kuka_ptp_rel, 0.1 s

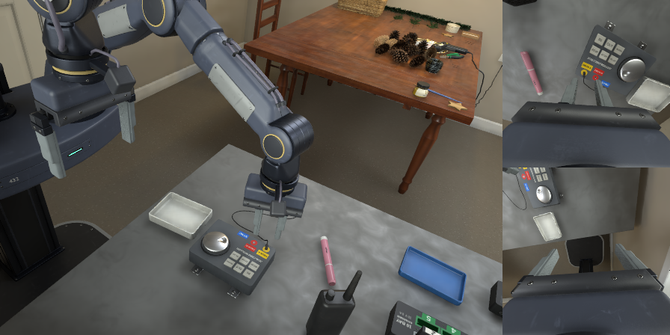R joints -35 29 -7 90 -15 72 34, 443 -51 291, 0 0 -100, 0 -100 0, 110. L joints -11 68 -17 50 -5 65 120, 652 161 86, 0 0 -100, -91 -41 -1, 32. Torso joints 512. Camera 844 -297 617, -38 69 -61, 82 56 12

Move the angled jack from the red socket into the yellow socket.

L: PTP_REL {A1 -0.71, A2 -2.82, A3 0.29, A4 2.81, A5 -0.67, A6 0.13, A7 0.44}
L: GRIP(59.7)
